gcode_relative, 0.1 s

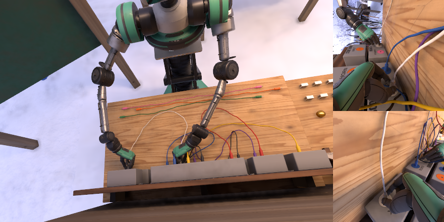R 666 -364 50, 79 -22 -57, -3 91 -41, 0, tips 18 36 124, 16 58 125, 7 45 63, -10 43 56, -22 42 51. L 670 -67 51, 73 -10 -68, 7 100 -6, 0, tips 21 -36 124, 17 -57 125, 7 -45 63, -10 -43 56, -22 -42 51. Base. Camera 750 26 1021, -37 -14 -92, 8 98 -18

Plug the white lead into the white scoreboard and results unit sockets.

G4 P0
